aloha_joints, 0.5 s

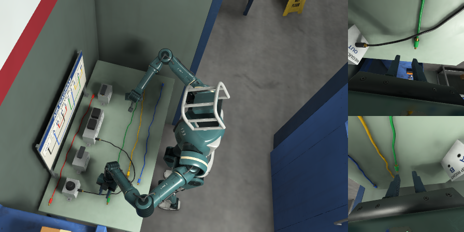R joints 105 35 -127 106 -103 85 -32, 457 -268 89, 12 -49 -87, 98 22 1, 32. L joints 102 56 -122 104 66 -85 129, 464 392 87, 11 49 -87, -97 23 0, 32. Torso joints 463. Base. Camera 268 835 1910, -5 -49 -87, -97 -18 15
[1.772, 0.978, -2.128, 1.822, 1.154, -1.485, 2.258, 0.29, 1.840, 0.619, -2.211, 1.856, -1.792, 1.486, -0.552, 0.29, 0.463, 0.000, 0.000, 0.000]

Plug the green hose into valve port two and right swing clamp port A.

[1.743, 0.971, -2.116, 1.818, 1.214, -1.554, 2.452, 0.29, 1.804, 0.768, -2.196, 1.869, -1.800, 1.540, -0.463, 0.29, 0.463, 0.000, 0.000, 0.000]
